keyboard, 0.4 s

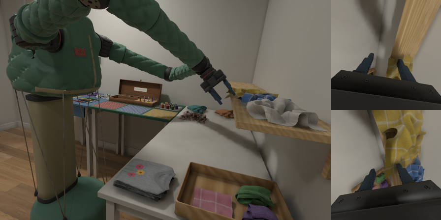R 287 124 784, 66 70 -25, 66 -71 -24, 59. L 337 127 941, 67 70 -25, 65 -72 -25, 66. Base. Camera 1213, 2 25 97, 100 -8 0

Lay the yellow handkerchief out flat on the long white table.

R> d15 r5 s6 x13 L> d17 r9 s8 x20
